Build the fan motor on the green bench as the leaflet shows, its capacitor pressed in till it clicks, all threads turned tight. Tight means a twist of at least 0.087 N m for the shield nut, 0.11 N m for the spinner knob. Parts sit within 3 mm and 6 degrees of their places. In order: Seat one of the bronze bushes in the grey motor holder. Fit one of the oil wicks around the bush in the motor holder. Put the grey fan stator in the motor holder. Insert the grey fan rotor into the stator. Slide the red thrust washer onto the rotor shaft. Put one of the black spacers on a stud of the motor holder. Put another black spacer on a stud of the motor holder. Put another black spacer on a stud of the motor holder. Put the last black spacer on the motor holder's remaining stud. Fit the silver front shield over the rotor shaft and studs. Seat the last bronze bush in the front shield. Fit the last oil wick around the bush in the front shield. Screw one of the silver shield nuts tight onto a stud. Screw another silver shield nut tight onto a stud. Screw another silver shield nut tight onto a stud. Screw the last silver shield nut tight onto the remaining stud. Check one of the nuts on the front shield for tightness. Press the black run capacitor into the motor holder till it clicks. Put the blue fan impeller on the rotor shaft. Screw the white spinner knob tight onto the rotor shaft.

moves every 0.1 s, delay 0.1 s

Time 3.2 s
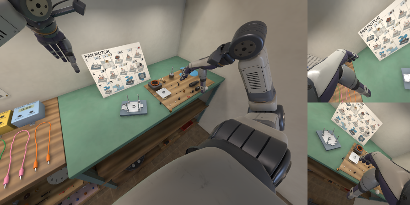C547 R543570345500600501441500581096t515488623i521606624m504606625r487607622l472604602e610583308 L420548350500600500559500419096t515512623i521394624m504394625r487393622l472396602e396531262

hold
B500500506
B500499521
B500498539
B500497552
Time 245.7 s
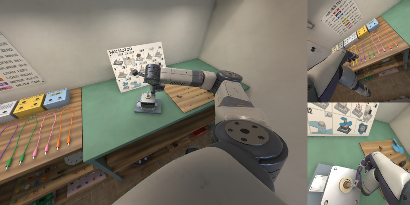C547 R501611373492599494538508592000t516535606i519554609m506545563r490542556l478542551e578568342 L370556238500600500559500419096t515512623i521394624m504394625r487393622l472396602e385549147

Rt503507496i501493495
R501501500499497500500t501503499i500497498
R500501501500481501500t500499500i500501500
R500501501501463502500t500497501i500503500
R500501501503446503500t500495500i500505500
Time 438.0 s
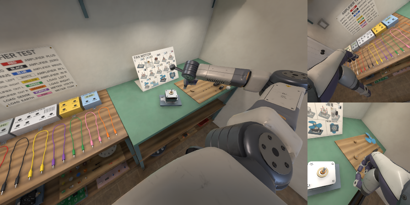C547 R554610390500600507550494586000t518535606i519556608m506545564r490542558l478541552e610555317 L370556238500600500559500419096t515512623i521394624m504394625r487393622l472396602e385550147

R483510501502470501500
R483512502502470501500e507508488
R483517502501470502500e506506491
R485521502501470502500e504502494
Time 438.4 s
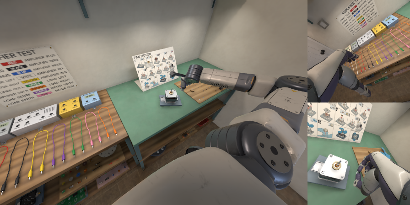C547 R548614390497600508513492599000t518535606i519556608m506545564r490542558l478541552e613557313 L370556238500600500559500419096t515512623i521394624m504394625r487393622l472396602e385550147

R489526501501475501500
R494527501501480501500t500503499i500495497
R497524501500488501500
R499518500500494501500
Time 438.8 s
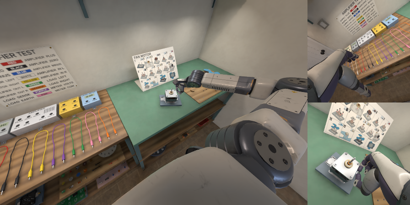C547 R543622391494600507479491597000t517535606i519556608m506545564r490542558l478541552e614557312 L370556238500600500559500419096t515512623i521394624m504394625r487393622l472396602e385550147

R499511500
R500506500
R501503500
hold
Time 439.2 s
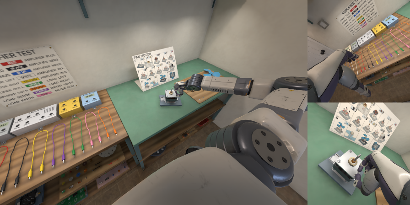C547 R542627391492599507473491596000t517535607i519555608m506545564r490542558l478541552e614556313 L370556238500600500559500419096t515512623i521394624m504394625r487393622l472396602e385550147

hold
hold
R499502499
R499503499
R499504499
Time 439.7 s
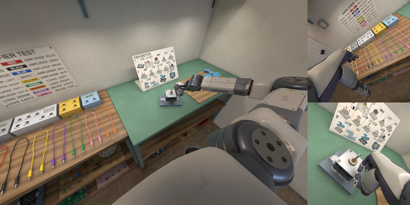C547 R542628391492599507474491596000t517535607i519555608m506545564r490542558l478541552e614556313 L370556238500600500559500419096t515512623i521394624m504394625r487393622l472396602e385550147

R500503500
R500503500
R500503500
R500503500
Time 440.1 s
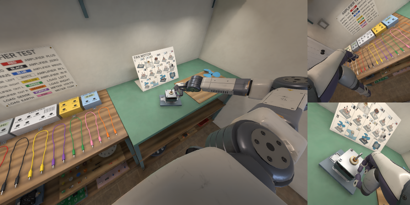C547 R542629391492599507474491596000t517535607i519555607m506545564r490542558l478541552e613556313 L370556238500600500559500419096t515512623i521394624m504394625r487393622l472396602e385550147

R500503500
R500502500t501505498i501497499
R500502501i500499500
hold
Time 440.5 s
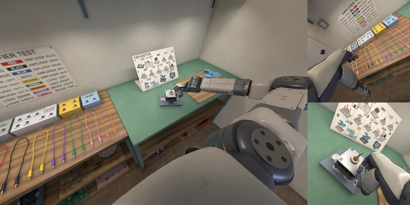C547 R542630390492599507474491596000t518536606i519552606m506545564r490542558l478541552e613556314 L370556238500600500559500419096t515512623i521394624m504394625r487393622l472396602e385550147

R499502501500501500500
R499502501500506500500
R499502501500514500500
R500502501499529500500
R500502500499543499500
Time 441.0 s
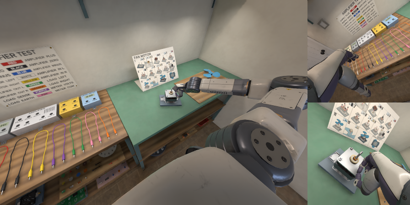C547 R542631390493599508481491598000t517536606i519551606m506545564r490542558l478541552e612556315 L370556238500600500559500419096t515512623i521394624m504394625r487393622l472396602e385550147

R499502500500556499500
R499502500500564499500
R499502500500567499500
R499502500500568499500
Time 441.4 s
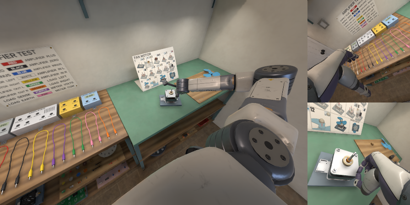C547 R543631390498599510544492590000t517536606i520551605m506545564r490542558l478541552e602553328 L370556238500600500559500419096t515512623i521394624m504394625r487393622l472396602e385550147

R499502500499569498500
R499502500499569499500
R499502500499564499500e453505523
R499501499499555499500t501504499
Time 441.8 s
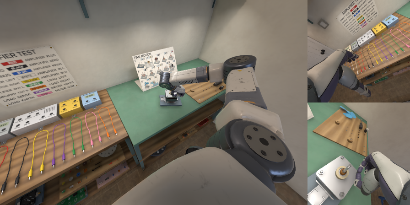C547 R543631390506599508597492523000t517537606i520551605m506545564r490542558l478541552e581552343 L370556238500600500559500419096t515512623i521394624m504394625r487393622l472396602e385550147

R500501499499536499500
R501501499499517499500
Ri500499501
hold
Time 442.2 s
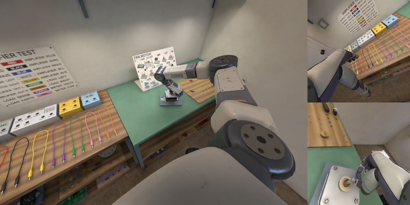C547 R542631389510599503596491473000t518537606i520551605m506545564r490542558l478541552e571554347 L370556238500600500559500419096t515512623i521394624m504394625r487393622l472396602e385550147

Rt500504498
Rt500503498i500501500m500500501
Rt500501499i499505501m500498503r500500502l500500502
R503502500501490505500t500498500i499509502m500497506r500498507l501498506
R504502500503472514500t500496500i499509502m500500505l500499504
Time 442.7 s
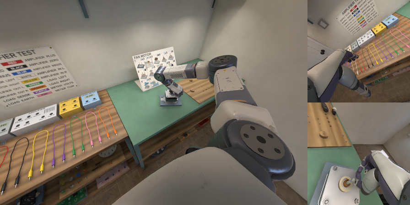C547 R542631389510599503596491473000t518537606i519553606m506544566r490542559l478541553e571554347 L370556238500600500559500419096t515512623i521394624m504394625r487393622l472396602e385550147

R505502500504453516500i499509503m500500504
R504501501504440509500i498507503r500500502l500500502e552495473
R502500502504433500500i499504502m500500503r500500502l501499503e547497471
R500499502505431496500i500499500m500501503
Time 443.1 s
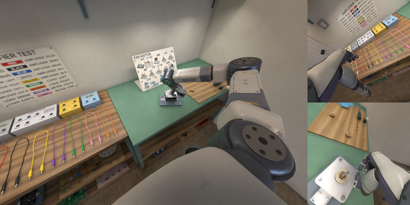C547 R542631390492599507594505533005t518533606i518562608m506543571r490540565l478540558e586553340 L370556238500600500559500419096t515512623i521394624m504394625r487393622l472396602e385550147

R500500501506431495500m500500502
R500500501506430496500m500500502
R500501500506433496500m500500501
R500501500505440497500
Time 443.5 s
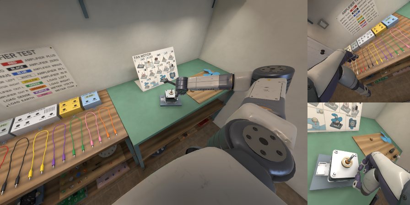C547 R543632390492600506534497594004t518533606i518561608m506543574r490540566l479539560e603554326 L370556238500600500559500419096t515512623i521394624m504394625r487393622l472396602e385550147

R499501501505447497500
R499500501504464498500
R500499501
hold
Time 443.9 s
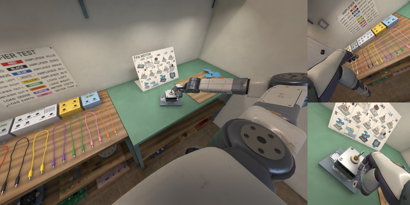C547 R542632390493600507475492596004t518533606i518561608m506543574r490540566l479539560e612554315 L370556238500600500559500419096t515512623i521394624m504394625r487393622l472396602e385550147

hold
hold
R500500500t500504500i501495500
hold
Rt500504500i501495500
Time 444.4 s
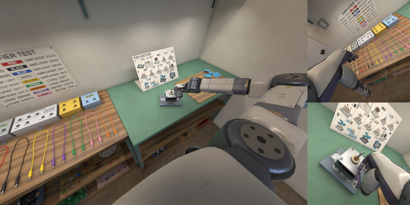C547 R542632390492599507474491596003t518533606i518560608m506543574r490540566l479539560e612554315 L370556238500600500559500419096t515512623i521394624m504394625r487393622l472396602e385550147

R500500500500501500500t500498500i500495500
R500500501500506501500t500501499i500497498m500500499r500500499l500500499
R500500500499514501500t501505497i501494496m500500497r500500497l500500498
R500501499497528502500l501500497
